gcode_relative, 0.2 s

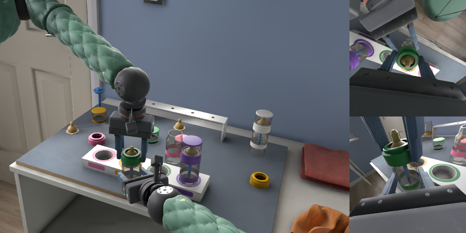R 572 -1 74, 26 94 -22, 96 -27 0, 54. L 571 0 137, -1 0 -100, -61 79 0, 57. Base. Camera 64 -633 675, 65 61 -45, 71 -70 6

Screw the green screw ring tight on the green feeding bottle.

T1 G91 G1 X0.0 Y0.0 Z0.0 A0.0 B0.0 C0.0 S49.4
T2 G91 G1 X1.1 Y-1.6 Z-0.2 A0.0 B-0.1 C9.7 S50.9
